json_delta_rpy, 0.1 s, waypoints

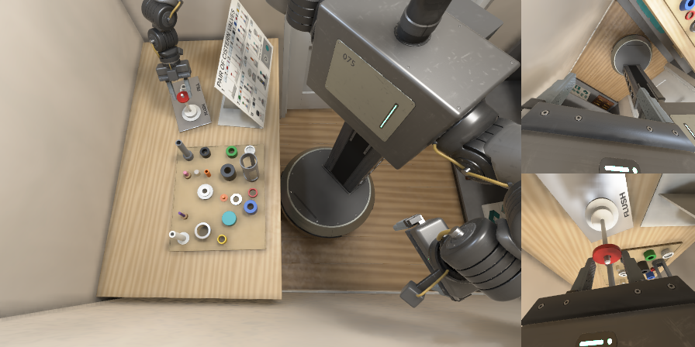R 404 -538 145, 24 40 -88, -86 51 0, 47. L 304 317 471, -11 0 -99, -23 -97 3, 110. Base. Camera 535 172 1045, -17 -29 -94, -78 63 -5

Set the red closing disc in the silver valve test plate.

{"right": {"position": {"x": 0.2, "y": -0.1, "z": -40.4}, "rotation": {"roll": 0.3, "pitch": 0.0, "yaw": 0.4}, "grip": 0.34}, "left": {"position": {"x": 1.4, "y": -0.8, "z": 0.0}, "rotation": {"roll": 0.0, "pitch": -0.1, "yaw": 0.4}}}
